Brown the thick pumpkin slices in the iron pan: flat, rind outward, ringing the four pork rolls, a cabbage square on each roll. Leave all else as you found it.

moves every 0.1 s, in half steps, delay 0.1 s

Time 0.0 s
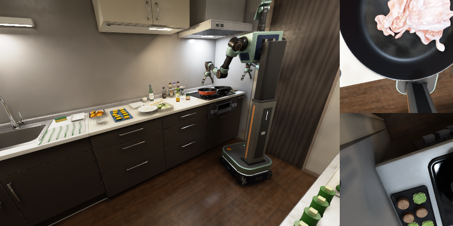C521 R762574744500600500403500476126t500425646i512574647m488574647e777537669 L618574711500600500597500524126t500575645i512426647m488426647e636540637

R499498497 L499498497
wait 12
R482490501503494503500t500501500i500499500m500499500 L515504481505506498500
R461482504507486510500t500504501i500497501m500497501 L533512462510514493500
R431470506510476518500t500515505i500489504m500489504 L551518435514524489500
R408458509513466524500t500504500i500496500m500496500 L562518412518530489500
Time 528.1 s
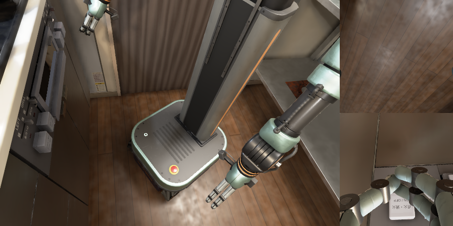C555 R430621426444582487522500403000t500496645i512506646m488504647e504508454 L568655288498599486579510561126t500575645i512426647m488426647e587523318

hold
hold
hold
hold
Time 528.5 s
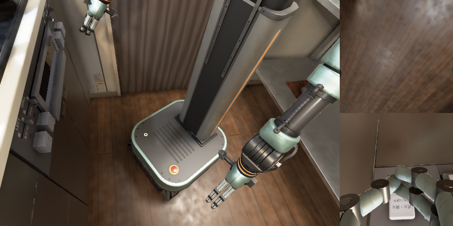C555 R430621426444582487522500403000t500496645i512506646m488504647e504508454 L568655288498599486579510561126t500575645i512426647m488426647e587523318

hold
hold
hold
hold
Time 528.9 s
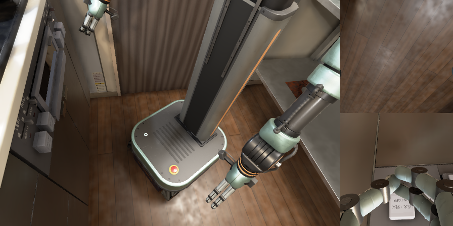C555 R430621426444582487522500403000t500496645i512506646m488504647e504508454 L568655288498599486579510561126t500575645i512426647m488426647e587523318

hold
hold
hold
hold
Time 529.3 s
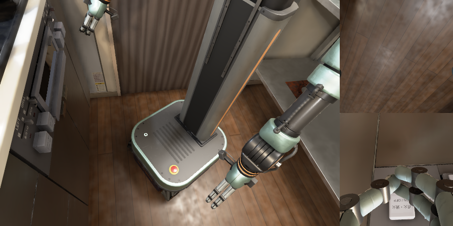C555 R430621426444582487522500403000t500496645i512506646m488504647e504508454 L568655288498599486579510561126t500575645i512426647m488426647e587523318

hold
hold
hold
hold
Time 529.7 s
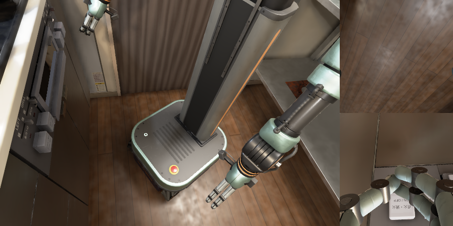C555 R430621426444582487522500403000t500496645i512506646m488504647e504508454 L568655288498599486579510561126t500575645i512426647m488426647e587523318

hold
hold
hold
hold
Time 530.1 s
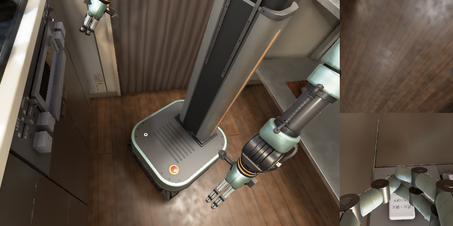C555 R430621426444582487522500403000t500496645i512506646m488504647e504508454 L568655288498599486579510561126t500575645i512426647m488426647e587523318

hold
hold
hold
hold
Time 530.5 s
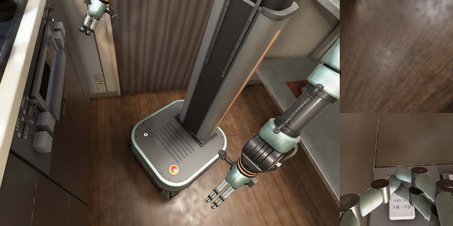C555 R430621426444582487522500403000t500496645i512506646m488504647e504508454 L568655288498599486579510561126t500575645i512426647m488426647e587523318

hold
hold
hold
hold
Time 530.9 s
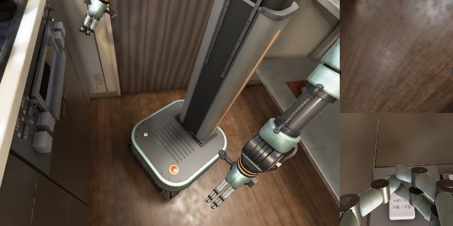C555 R430621426444582487522500403000t500496645i512506646m488504647e504508454 L568655288498599486579510561126t500575645i512426647m488426647e587523318

hold
hold
hold
hold
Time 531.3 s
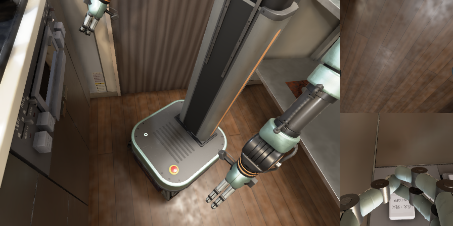C555 R430621426444582487522500403000t500496645i512506646m488504647e504508454 L568655288498599486579510561126t500575645i512426647m488426647e587523318

hold
hold
hold
hold
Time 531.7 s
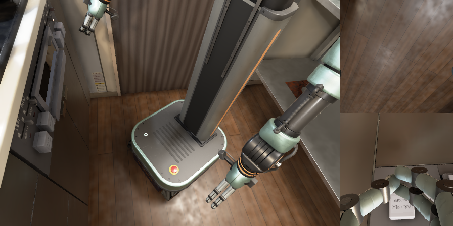C555 R430621426444582487522500403000t500496645i512506646m488504647e504508454 L568655288498599486579510561126t500575645i512426647m488426647e587523318

hold
hold
hold
hold
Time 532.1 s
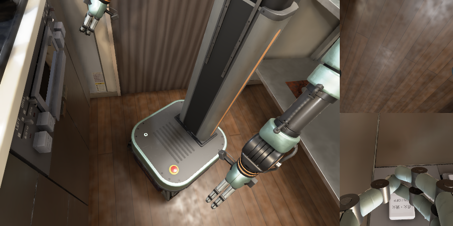C555 R430621426444582487522500403000t500496645i512506646m488504647e504508454 L568655288498599486579510561126t500575645i512426647m488426647e587523318

hold
hold
hold
hold
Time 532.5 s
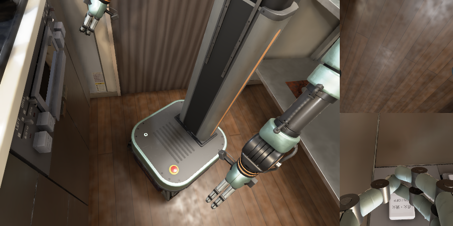C555 R430621426444582487522500403000t500496645i512506646m488504647e504508454 L568655288498599486579510561126t500575645i512426647m488426647e587523318

hold
hold
hold
hold
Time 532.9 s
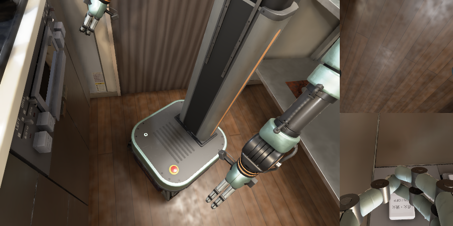C555 R430621426444582487522500403000t500496645i512506646m488504647e504508454 L568655288498599486579510561126t500575645i512426647m488426647e587523318

hold
hold
hold
hold
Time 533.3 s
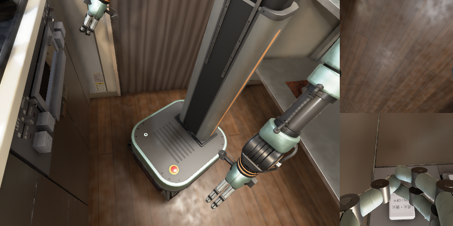C555 R430621426444582487522500403000t500496645i512506646m488504647e504508454 L568655288498599486579510561126t500575645i512426647m488426647e587523318

hold
hold
hold
hold
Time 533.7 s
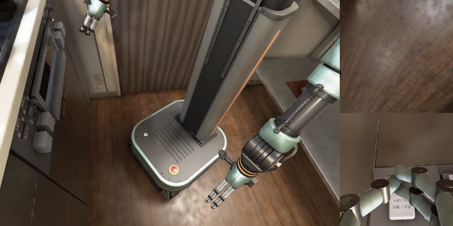C555 R430621426444582487522500403000t500496645i512506646m488504647e504508454 L568655288498599486579510561126t500575645i512426647m488426647e587523318

hold
hold
hold
hold
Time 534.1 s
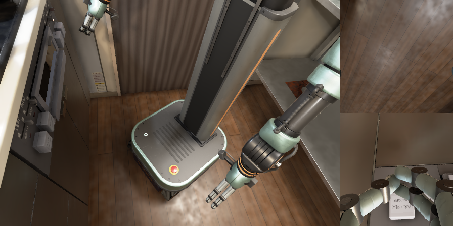C555 R430621426444582487522500403000t500496645i512506646m488504647e504508454 L568655288498599486579510561126t500575645i512426647m488426647e587523318

hold
hold
hold
hold
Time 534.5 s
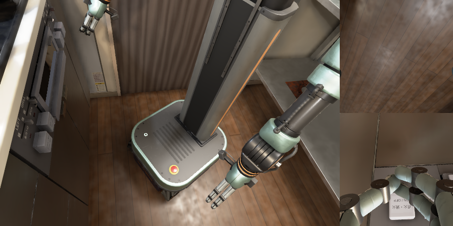C555 R430621426444582487522500403000t500496645i512506646m488504647e504508454 L568655288498599486579510561126t500575645i512426647m488426647e587523318

hold
hold
hold
hold
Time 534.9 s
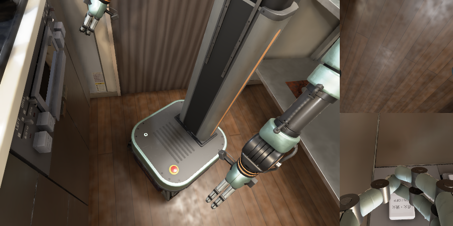C555 R430621426444582487522500403000t500496645i512506646m488504647e504508454 L568655288498599486579510561126t500575645i512426647m488426647e587523318

hold
hold
hold
hold
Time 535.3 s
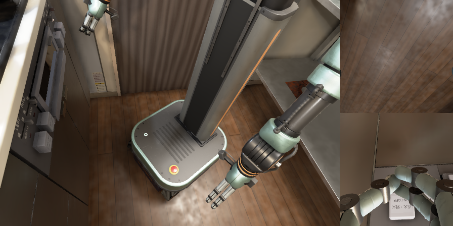C555 R430621426444582487522500403000t500496645i512506646m488504647e504508454 L568655288498599486579510561126t500575645i512426647m488426647e587523318

hold
hold
hold
hold
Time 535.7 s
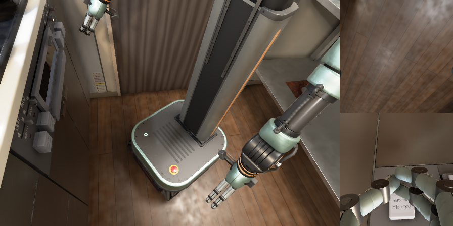C555 R430621426444582487522500403000t500496645i512506646m488504647e504508454 L568655288498599486579510561126t500575645i512426647m488426647e587523318

hold
hold
hold
hold
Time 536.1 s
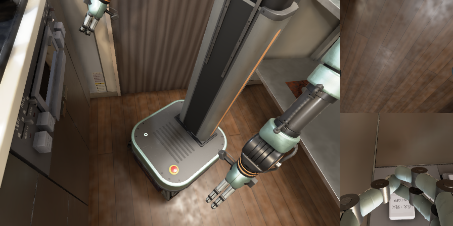C555 R430621426444582487522500403000t500496645i512506646m488504647e504508454 L568655288498599486579510561126t500575645i512426647m488426647e587523318

hold
hold
hold
hold
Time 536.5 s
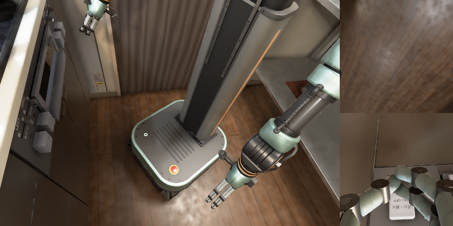C555 R430621426444582487522500403000t500496645i512506646m488504647e504508454 L568655288498599486579510561126t500575645i512426647m488426647e587523318

hold
hold
hold
hold
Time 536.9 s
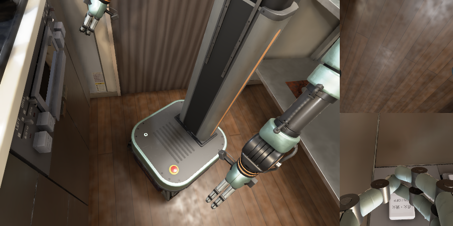C555 R430621426444582487522500403000t500496645i512506646m488504647e504508454 L568655288498599486579510561126t500575645i512426647m488426647e587523318

hold
hold
hold
hold
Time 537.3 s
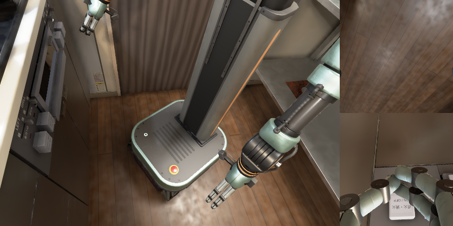C555 R430621426444582487522500403000t500496645i512506646m488504647e504508454 L568655288498599486579510561126t500575645i512426647m488426647e587523318

hold
hold
hold
hold
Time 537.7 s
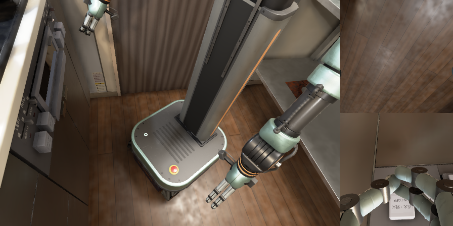C555 R430621426444582487522500403000t500496645i512506646m488504647e504508454 L568655288498599486579510561126t500575645i512426647m488426647e587523318

hold
hold
hold
hold
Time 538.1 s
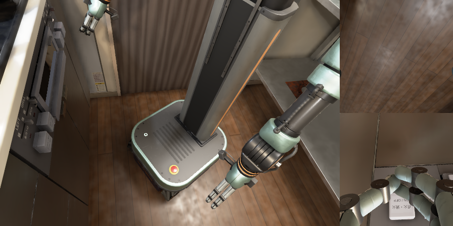C555 R430621426444582487522500403000t500496645i512506646m488504647e504508454 L568655288498599486579510561126t500575645i512426647m488426647e587523318

hold
hold
hold
hold
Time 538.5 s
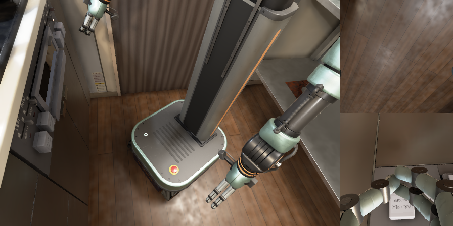C555 R430621426444582487522500403000t500496645i512506646m488504647e504508454 L568655288498599486579510561126t500575645i512426647m488426647e587523318

hold
hold
hold
hold
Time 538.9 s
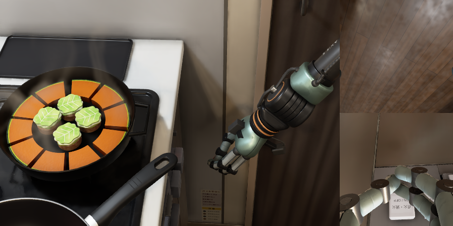C549 R510736421443582506489500401000t500496645i512506646m488504647e589623424 L595770245494599488594510532126t500575645i512426647m488426647e623638268

hold
hold
hold
hold
